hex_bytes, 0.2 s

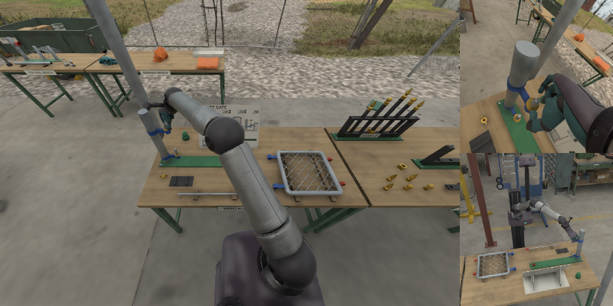R -333 523 618, -19 97 -13, -58 0 81, 27, tips 16 18 107, 16 76 108, 6 44 74, -10 39 65, -22 39 59. Base. Head 0 50. Camera 1611, 0 77 64, 100 0 0

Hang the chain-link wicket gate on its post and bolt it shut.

8497FA6EA800800800B678008008008008008008008008007FF80D802800800800800800800800800
